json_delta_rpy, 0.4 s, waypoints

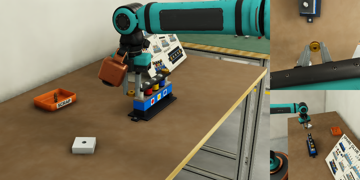R 546 -110 132, 1 0 -100, -100 -2 -1, 27. Camera 205 878 573, 29 -87 -39, -95 -31 -1

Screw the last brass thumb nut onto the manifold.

{"arm": {"position": {"x": -1.1, "y": -88.7, "z": 10.4}, "rotation": {"roll": -0.1, "pitch": 0.5, "yaw": 36.7}, "grip": 0.15}}
